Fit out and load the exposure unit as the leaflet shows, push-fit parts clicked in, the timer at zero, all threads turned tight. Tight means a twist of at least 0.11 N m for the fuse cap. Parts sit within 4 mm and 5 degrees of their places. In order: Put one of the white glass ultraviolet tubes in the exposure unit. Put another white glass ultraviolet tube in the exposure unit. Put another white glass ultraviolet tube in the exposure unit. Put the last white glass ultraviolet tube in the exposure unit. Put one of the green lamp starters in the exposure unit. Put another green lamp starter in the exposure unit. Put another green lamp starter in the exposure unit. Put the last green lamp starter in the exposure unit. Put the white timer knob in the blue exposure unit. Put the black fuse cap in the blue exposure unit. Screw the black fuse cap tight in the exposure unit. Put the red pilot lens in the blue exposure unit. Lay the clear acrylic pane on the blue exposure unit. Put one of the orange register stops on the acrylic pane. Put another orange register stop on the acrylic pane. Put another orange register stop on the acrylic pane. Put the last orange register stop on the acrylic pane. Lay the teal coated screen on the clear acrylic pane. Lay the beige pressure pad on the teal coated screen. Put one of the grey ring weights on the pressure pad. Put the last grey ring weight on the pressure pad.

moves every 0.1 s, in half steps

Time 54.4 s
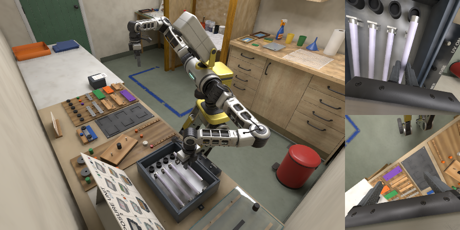C539 R445640554500600500529500404110e485597612 L521709401499600501578500562015e594651400

L515516483504500502500
L515518481504500502500
L515518481504500502500
L513514485502500502500
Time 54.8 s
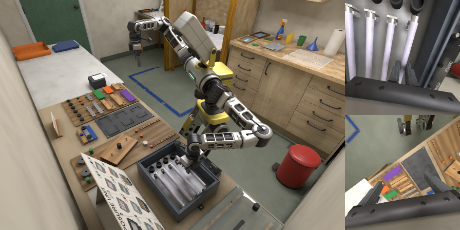C539 R445640554500600500529500404110e485597612 L524713397498600504578500562015e597653403

L509510491
L504510496496500498500
L500512498492500494500
L500510500
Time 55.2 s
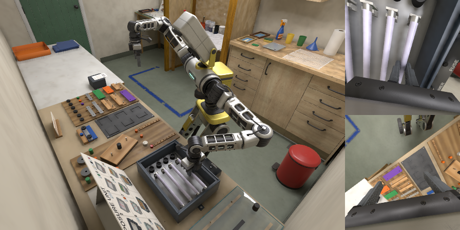C539 R445640554500600500529500404110e485597612 L525715396499600501578500562015e597652402

L500508502
hold
L498500502
hold
